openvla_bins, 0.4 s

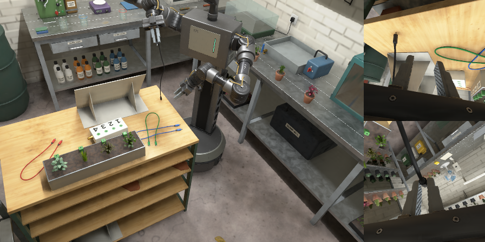R -128 -409 1435, 17 98 -11, 98 -17 -8, 12. L -37 -164 1798, -70 51 50, -1 70 -72, 36. Base. Camera 1257, 7 -72 -69

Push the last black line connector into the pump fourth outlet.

125 129 129 128 128 128 1 127 131 133 128 128 128 84 128 128 128
